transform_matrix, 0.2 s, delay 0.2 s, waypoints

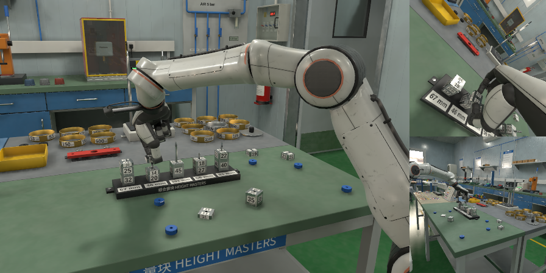R 690 313 860, 0 -20 -98, 100 -1 0, 17, tips 24 39 154, 25 90 156, 9 64 90, -14 61 80, -32 59 72. Base. Camera -243 532 1219, 89 -36 -29, -38 -93 1
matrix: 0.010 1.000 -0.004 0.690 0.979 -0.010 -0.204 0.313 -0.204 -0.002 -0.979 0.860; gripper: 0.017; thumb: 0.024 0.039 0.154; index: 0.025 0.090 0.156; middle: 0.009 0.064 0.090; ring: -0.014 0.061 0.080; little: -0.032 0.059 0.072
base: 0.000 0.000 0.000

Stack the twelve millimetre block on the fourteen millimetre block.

matrix: 0.021 1.000 0.006 0.691 0.981 -0.019 -0.192 0.312 -0.191 0.010 -0.981 0.859; gripper: 0.001; thumb: 0.026 0.045 0.153; index: 0.026 0.083 0.153; middle: 0.009 0.064 0.089; little: -0.031 0.059 0.073
base: 0.000 0.000 -0.001
